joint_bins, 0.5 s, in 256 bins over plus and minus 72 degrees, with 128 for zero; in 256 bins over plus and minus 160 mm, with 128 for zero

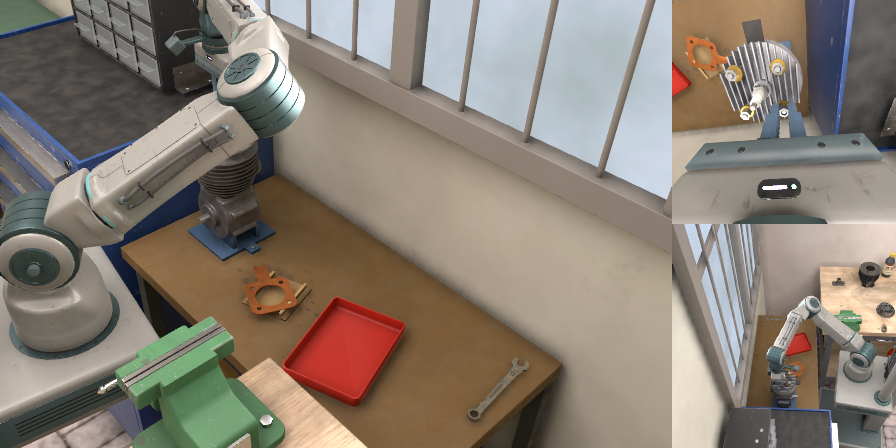R joints 25 60 97 102 -59 90 -107, 472 237 281, -1 1 -100, -10 99 1, 12. Torso joints 502. Base. Camera -39 -881 943, 45 65 -61, 83 -56 2

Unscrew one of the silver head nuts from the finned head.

128 117 117 128 137 118 192 50 128 128 128 128
